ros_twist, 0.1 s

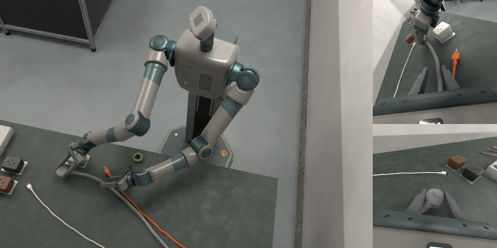R 741 -528 54, 69 -43 -58, -53 -85 0, 57. L 694 -276 51, 21 -82 -53, -90 5 -44, 45. Base. Camera 1283 370 1877, -51 -18 -84, -40 92 4

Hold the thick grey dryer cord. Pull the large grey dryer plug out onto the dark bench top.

right_twist: {linear: {x: 0.000, y: 0.000, z: 0.000}, angular: {x: 0.00, y: 0.00, z: 0.00}}
right_gripper: {position: 0.047}
left_twist: {linear: {x: 0.000, y: 0.000, z: 0.000}, angular: {x: 0.00, y: 0.00, z: 0.00}}
left_gripper: {position: 0.046}
cmd_vel: {linear: {x: 0.000, y: 0.000}, angular: {z: 0.00}}
